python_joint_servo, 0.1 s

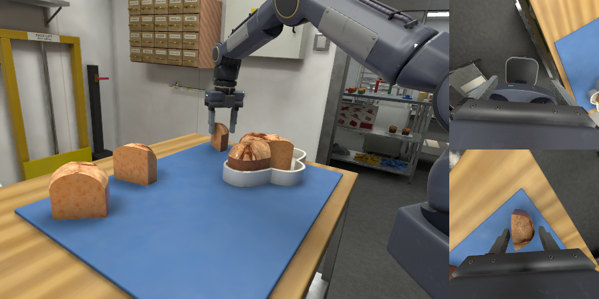R joints 62 45 -32 51 20 69 4, 193 -775 69, 0 -1 -100, -100 -1 0, 60. L joints -49 21 -4 91 -13 83 48, 349 -9 317, 0 0 -100, 0 -100 0, 110. Torso joints 541. Base. Camera 534 0 281, -39 -86 -31, -92 39 7
right.servo_j([1.085, 0.780, -0.550, 0.888, 0.351, 1.198, 0.064])
right.gripper.move(0.060)
left.servo_j([-0.849, 0.371, -0.068, 1.581, -0.222, 1.445, 0.838])
left.gripper.move(0.110)
torso.move(0.541)
base.move(0.000, 0.000, 0.000)

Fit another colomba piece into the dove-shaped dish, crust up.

right.servo_j([1.090, 0.795, -0.545, 0.896, 0.355, 1.175, 0.060])
base.move(0.000, 0.000, 0.001)
